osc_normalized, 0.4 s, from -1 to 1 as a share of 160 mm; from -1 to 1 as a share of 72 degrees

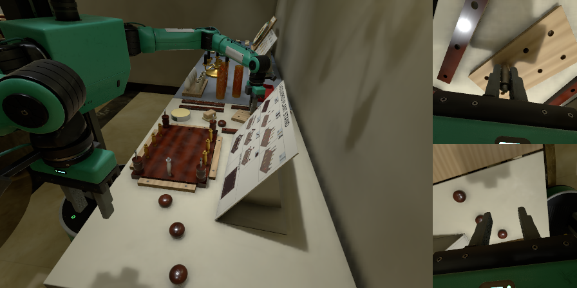R 567 -456 188, 0 0 -100, -99 -17 0, 43. L 670 346 49, 0 -1 -100, 62 -79 0, 14. Base. Camera 844 -610 514, -28 76 -58, 93 37 5

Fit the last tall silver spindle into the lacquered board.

[0.000, 0.000, 0.000, 0.000, 0.000, 0.000, 0.22, -0.124, -0.162, 0.190, 0.000, 0.000, 0.000, 1.00, 0.000, 0.000, 0.000]
